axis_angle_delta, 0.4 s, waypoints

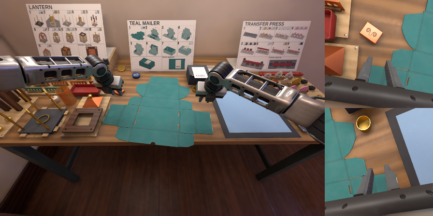R 582 -172 891, 37 -2 -93, -6 -100 0, 26. L 607 257 891, 37 -2 -93, -6 -100 0, 30. Base. Head 3 48. Camera 119 4 1334, 67 4 -74, 5 -100 0

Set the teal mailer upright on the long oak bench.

right position: 0.0 0.0 -2.5; rotation: 0.11 -0.99 -0.01 0.2; gripper: 0.0
left position: 0.0 0.1 -2.5; gripper: 0.0
base: 0.0 0.0 0.0
head: 0.1 -0.1
